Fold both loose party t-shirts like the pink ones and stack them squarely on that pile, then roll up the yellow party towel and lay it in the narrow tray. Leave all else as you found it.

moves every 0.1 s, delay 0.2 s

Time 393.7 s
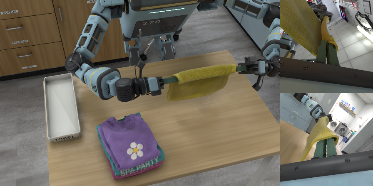C548 R540705455597495524515434427004e435728495 L588706468404486476527435429005e660701555

R500500500534498509500e501501500 L500500500534505508500
R500500500534498508500 L501500500534505509500
R500500500535498508500e500501501 L500500500534505509500
R500500500534498509500 L500499500534505508500
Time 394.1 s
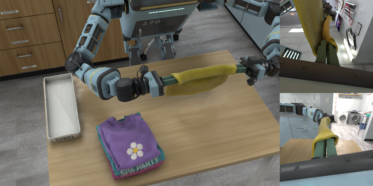C548 R540706455597495524523487404004e435727495 L588706468404486476526488404005e660696554

R500500500534498509500e500501500 L500500500534505508500
R499500500535499509500e500503501 L500500500534505508500
R500500500535498508500 L500500500534505509500
R500500500534498508500 L500500500534505509500
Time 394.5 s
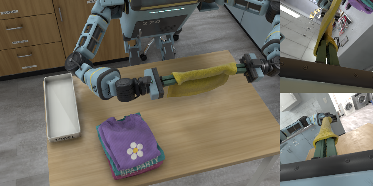C548 R540706455597495524524540411004e435728495 L588706468404486476517539410005e659693553

R500501500534498509500 L500501500535505508500e498489497
R500499500535498509500 L500500500534505508500
R500500500535498509500 L500499500534505509500
R500500500532498508500e492483496 L500500500532505508500
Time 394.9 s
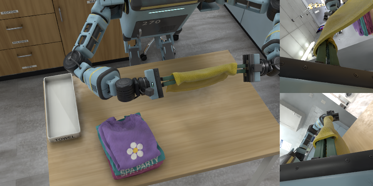C548 R540705455597495524518581444004e433724495 L588705468404486476504580440005e659689552

R500500500520499505500 L500500500520503505500
L500500500507501502500
hold
hold
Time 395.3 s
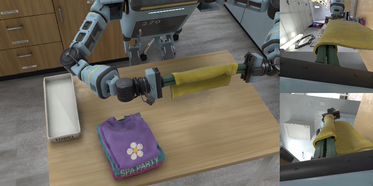C548 R540705455597495524512595471004e431720494 L588705468404486476495594467005e658687552

hold
R500500500501500500500
hold
hold
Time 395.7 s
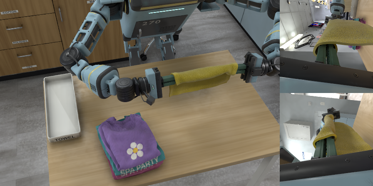C548 R540705455597495524512595471004e431720494 L588705468404486476495594467005e658687552

hold
hold
hold
hold
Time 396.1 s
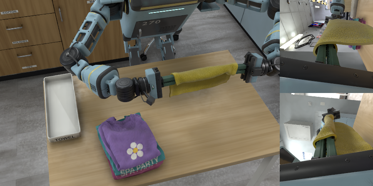C548 R540705455597495524512595471004e431720494 L588705468404486476495594467005e658687552

hold
hold
hold
hold
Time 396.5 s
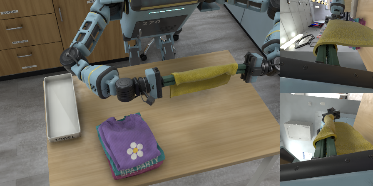C548 R540705455597495524512595471004e431720494 L588705468404486476495594467005e658687552

hold
hold
hold
hold
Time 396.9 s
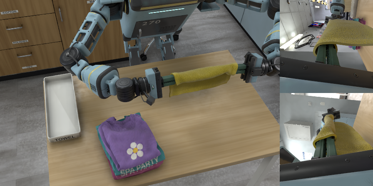C548 R540705455597495524512595471004e431720494 L588705468404486476495594467005e658687552

hold
hold
hold
R506507501499500505500 L505507501502500494500
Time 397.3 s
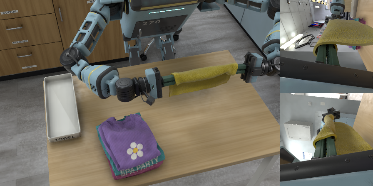C548 R540705455597495524512595471004e431720494 L588705468404486476495594467005e658687552

R511514502498500509500 L511513502504500489500
R513515502497500511500e501488495 L514515502504500487500e500485504
R513516502498500512500e502468491 L513516502504500486500
R513516502498500513500e504463490 L512516502503500486500
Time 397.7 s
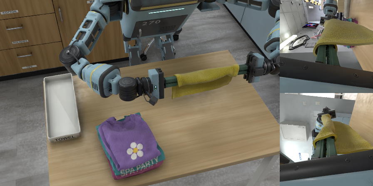C548 R544710456597505524503595468004e432714491 L592710469403499475507595470005e659684553

R512516501497500512500e506468492 L513516502503500486500
R511519503497500510500e507478494 L512518503503500488500
R510521503498501509500e508484495 L510520503503500489500e501500504
R510522504498501509500e509487495 L509522504503500489500e503502503
